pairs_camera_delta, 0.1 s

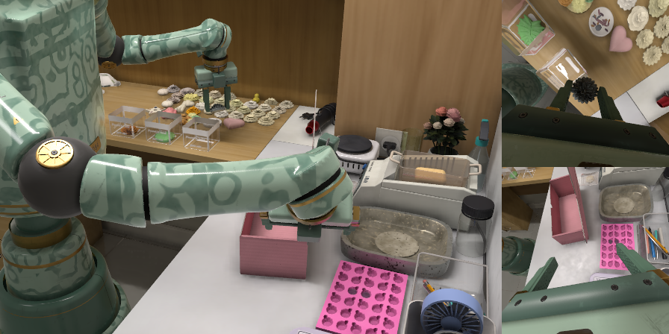R 89 89 830, 7 34 94, 99 6 -9, 110. L -96 -176 1530, 0 82 58, 96 -17 24, 47. Camera 684, 0 -88 -47

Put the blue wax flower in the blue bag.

R: position x=+0 y=+0 z=+0 | L: position x=-33 y=+5 z=-5 rotation rx=-5.5 ry=-4.2 rz=-2.8 grip=-5
